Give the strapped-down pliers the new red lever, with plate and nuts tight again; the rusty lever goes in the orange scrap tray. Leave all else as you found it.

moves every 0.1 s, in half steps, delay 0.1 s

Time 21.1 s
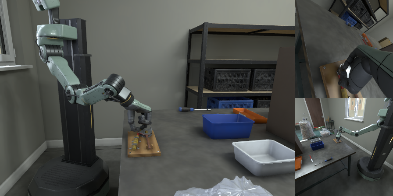C513 R490582446513599491568498573000t522543629i525567630m508554576r487550568e407545484

R502500504495460505500
R502500504497478504500
R502500504498494502500
hold
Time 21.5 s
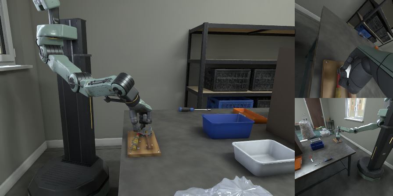C513 R490582446512599492545502589000t522543629i525567630m508554576r486552568e412530481

R502500502498500500500
hold
hold
R500500500500500500500
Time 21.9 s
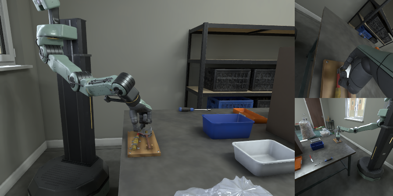C513 R490582446512599491544502590000t523543629i525566630m508554576r486552568e413530481

hold
hold
hold
R500500500500500500500
hold
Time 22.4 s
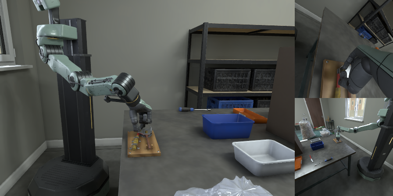C513 R490582446513599492544502590000t523543629i525567630m508554576r486552568e413529481

hold
hold
R500500500498504500500t500508496i501494497
R502502500498510500500t500504498i500497498
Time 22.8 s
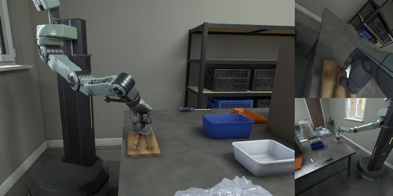C513 R490582446513599492544502590000t523543629i525567630m508554576r486552568e413529480

R502502500502524500500t500499500i500500499
R502502500506538497500i500501500
R500502500505548495500t500499500i500501500
R500500498505554495500t500499500i500502501
